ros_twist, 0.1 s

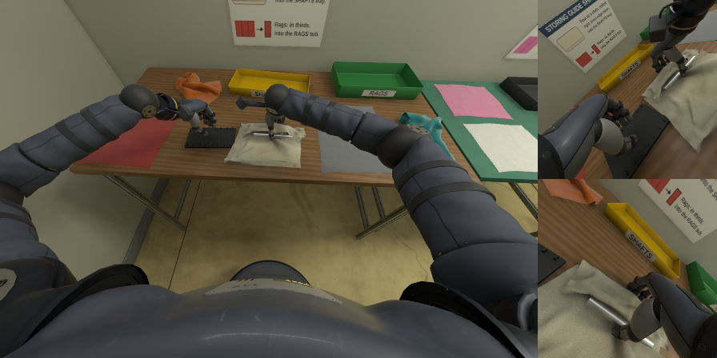R 647 21 865, -2 0 -100, 100 3 -2, 62, tips 16 7 124, 21 84 125, 5 83 125, -13 81 122, -28 81 109. L 579 235 925, 11 -14 -98, -92 37 -16, 25, tips 15 -27 124, 21 -67 125, 4 -66 125, -12 -67 122, -28 -69 109. Base. Head 3 58. Camera 119 4 1352, 53 3 -85, 5 -100 0

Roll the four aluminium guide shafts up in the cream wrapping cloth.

right_twist: {linear: {x: 0.006, y: -0.023, z: 0.000}, angular: {x: 0.00, y: 0.00, z: 0.00}}
right_gripper: {position: 0.047}
right_thumb: {thumb_x: 0.000, thumb_y: 0.000, thumb_z: 0.000}
right_index: {index_x: 0.000, index_y: 0.000, index_z: 0.000}
right_middle: {middle_x: 0.000, middle_y: 0.000, middle_z: 0.000}
right_ring: {ring_x: 0.000, ring_y: 0.000, ring_z: 0.000}
right_little: {little_x: 0.000, little_y: 0.000, little_z: 0.000}
left_twist: {linear: {x: 0.000, y: 0.000, z: 0.000}, angular: {x: 0.00, y: 0.00, z: 0.00}}
left_gripper: {position: 0.025}
left_thumb: {thumb_x: 0.000, thumb_y: 0.000, thumb_z: 0.000}
left_index: {index_x: 0.000, index_y: 0.000, index_z: 0.000}
left_middle: {middle_x: 0.000, middle_y: 0.000, middle_z: 0.000}
left_ring: {ring_x: 0.000, ring_y: 0.000, ring_z: 0.000}
left_little: {little_x: 0.000, little_y: 0.000, little_z: 0.000}
cmd_vel: {linear: {x: 0.000, y: 0.000}, angular: {z: 0.00}}
head: {pan: 0.00, tilt: 0.00}
